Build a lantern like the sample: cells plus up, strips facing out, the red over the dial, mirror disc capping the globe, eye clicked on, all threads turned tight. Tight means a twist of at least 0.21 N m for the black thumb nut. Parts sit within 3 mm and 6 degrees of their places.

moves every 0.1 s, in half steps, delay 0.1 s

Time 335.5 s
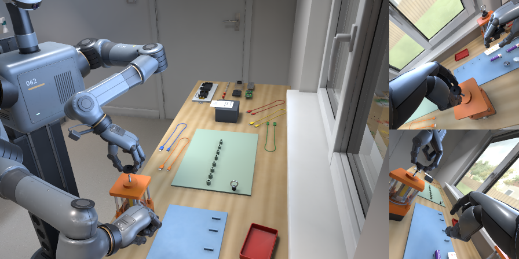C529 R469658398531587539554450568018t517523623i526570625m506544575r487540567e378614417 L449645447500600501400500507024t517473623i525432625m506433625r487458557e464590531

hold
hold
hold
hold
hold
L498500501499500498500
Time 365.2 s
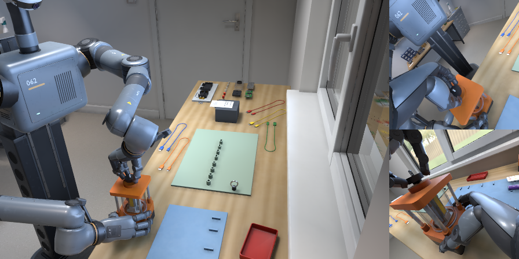C529 R448687442509550586599500489093t517491622i529600624m506601625r483599622e336636413 L449653447500600500577500436031t517476623i526428624m506429624r487458557e451595514

Ri501480502r498496501 L504500498t500503500i500501500m500500501r500501504
Ri501480502r498496501 Li500500501r500501505
Ri501480502r498496501 Lr500502506
Ri501481502r498496500 Li500499500r500500505
Ri501481502r498496500 Lr500500504
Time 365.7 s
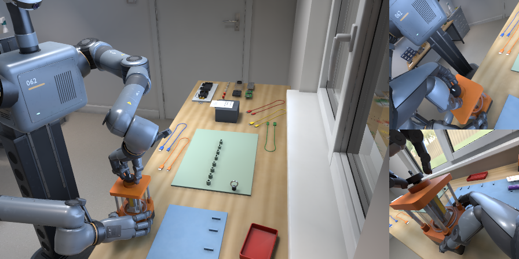C529 R448687442509550586599500489093t517491622i528600624m506601625r483599622e336636413 L450653447500600500577499436035t517479623i526428625m506428625r487460563e451595513

Ri501481502r498496500
Ri501480503r498495501 L500500500500486500500m500500499e506494504
Rt499526503i501480503r498495501 L500500500500464500500
Ri501480503r498495501 L501502502500436500500
Ri501480502r498496501 L499502503500410500500e561498575
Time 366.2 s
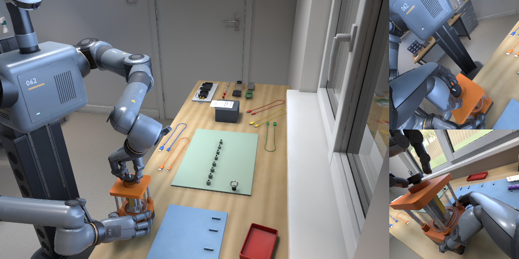C529 R448687441509550586599500489093t517491622i528600624m506601625r483599622e336636413 L450653447501600500587499451035t517479623i526427624m506428624r487460566e453595515

Ri501480502r498496501 L499500503498394501500
Ri501480502r498496501 L497500504498390501500e560480604
Ri501481502r498496500 L496500502498390501500
Ri501481502r498497500 L498500501498390501500e534458597
Ri501481502r498496500 L498500501499396503500
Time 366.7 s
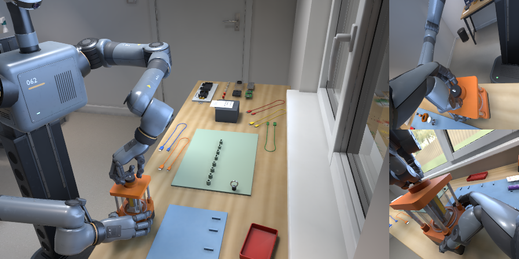C529 R448687442510550586599500489093t517491622i528600624m506600625r483599622e336636413 L449654448501600501590498544035t517479623i526427624m506428624r487460566e467591539

Ri501481502r498495501 L497498499498404501500e506432557
Ri501481502r498495501 L497500499497414499500e489406532
Ri501481502r498495501 L497500499496432500500
Ri501481502r498496501 L497498499498446501500e473420495
Ri501481503r498496501 L499500498500452500500e466422481
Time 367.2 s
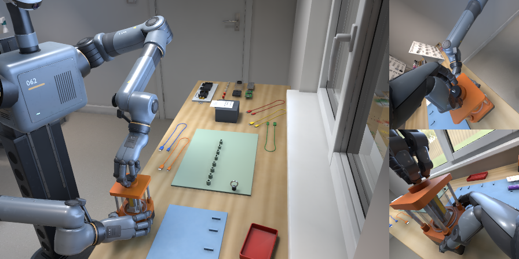C529 R448687442510550586599500489093t517491622i528600624m506601625r483599622e336637413 L449653447500600500533500595035t517479623i526427624m506428624r487460566e467572551

Ri501481503r498496501 L500500500500454500500
Ri501481503r498496500 L496502502500448500500
Ri501480502r497496500 L498502501500434500500e518532514
Ri501480502r497496500 L503498496497424499500
Ri501480502r498496501 L502498495497412499500e506526479
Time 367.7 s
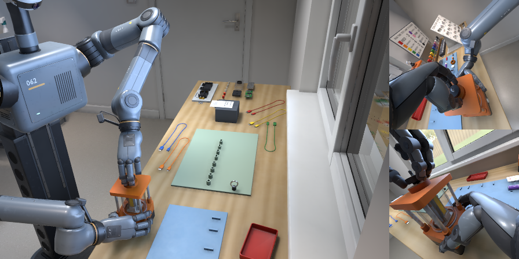C529 R448687442509550586599500489093t517490622i528600624m506600625r483599622e336636413 L449654448500600501481499598035t517479623i526427624m506428624r487460566e465565550

Ri501481502r498495501 L500500496500398500500
Ri501481502r498495501 L500500496499392498500e479504430
Ri501481502r497496501 L501500497501390497500
Ri501481502r497496500 L501498497501390497500e462504412
Ri501481502r497496500 L502500499502390499500
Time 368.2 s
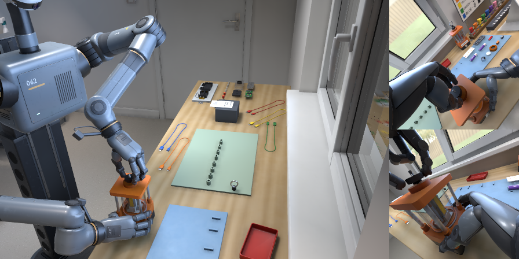C529 R448687442510550586599500489093t517491622i528600624m506600625r483599622e336637413 L449653447500600499409500542035t517479623i526427624m506428624r487460566e462569537

Ri501481502r497496500 L502500499502390499500e455520417
Ri501481502r498495501 L499502498502390499500
Rt498526503i501481502r498495501 L497500499504406498500t500494500i499506500m500506500
Ri501481502r498495501 L497500499503428501500t500495500i500505500m500504500
Ri501481502r497495501 L498500501503458501500t501491498m500504499r500500499
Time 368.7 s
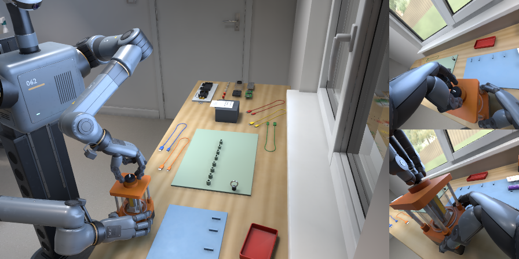C529 R448687441510550586599500489093t517491622i528600624m506600625r483599622e336637413 L449653447500600499415500447028t516476623i525431624m506431624r487460566e451576516

Ri501481502r497496501 L501502502502484499500t502481495i499507498m500507497r500500497
Ri501481502r497496501 L500502500t504471490i499513496m500512495
Ri502481503r497496501 Lt503472490r500500497
Ri502481503r497496501 Lt504471490i499514496m500514496r500500497
Ri502481503r497496500 L503500501501516502500i499515496m500514495e504486509
